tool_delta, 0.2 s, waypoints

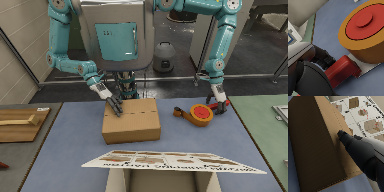R -187 548 452, 4 96 -28, 70 -23 -68, 30, tips 55 104 75, 27 143 96, 4 153 102. L 358 599 496, 0 100 0, -33 0 94, 64, tips 15 -7 125, 22 -86 126, 4 -86 126. Base. Camera 616, -2 71 70, 100 2 0

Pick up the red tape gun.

R499495506505500500485t500500500i500491509m498497504 L500500502500500500452t502463492i499526495m500515497 B500500500
